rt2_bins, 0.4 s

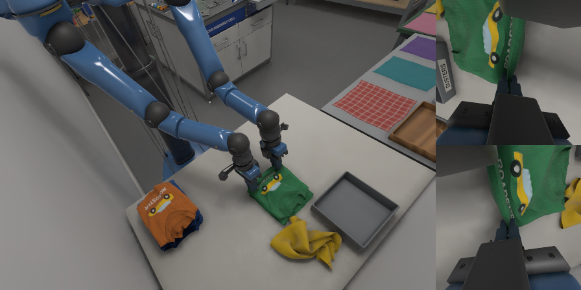R 657 30 45, 24 0 -97, 97 0 24, 7. L 653 168 44, 25 0 -97, -97 0 -25, 8. Base. Camera 943 -209 796, -56 28 -78, 61 78 -16

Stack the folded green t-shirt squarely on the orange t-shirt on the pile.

0 139 128 168 129 113 130 243 141 127 168 129 114 128 239 128 128 128
